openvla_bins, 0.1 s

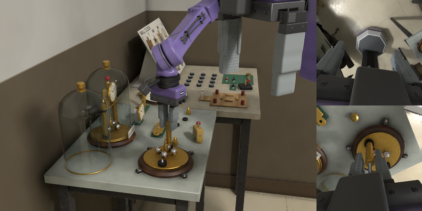R 31 55 1058, 2 93 38, 79 21 -58, 25. L 123 -42 464, 2 93 37, -44 -33 84, 94. Base. Camera 551, -2 -93 -37

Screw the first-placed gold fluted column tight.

128 128 128 128 127 128 67 128 128 128 128 128 128 255 128 128 128
